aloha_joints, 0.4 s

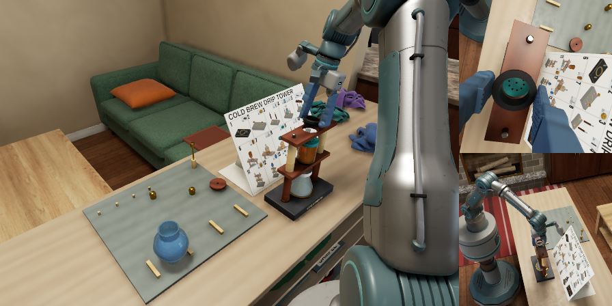R joints 35 33 83 14 68 37, 554 -296 309, 9 22 -97, 97 21 13, 57. Torso joints 229. Base. Camera -46 282 713, 73 -39 -56, -47 -88 0
[0.608, 0.569, 1.441, 0.246, 1.194, 0.643, 0.63, 0.229, 0.000, 0.000, 0.000]

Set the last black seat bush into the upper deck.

[0.611, 0.584, 1.429, 0.256, 1.201, 0.637, 0.56, 0.229, 0.000, 0.000, 0.000]
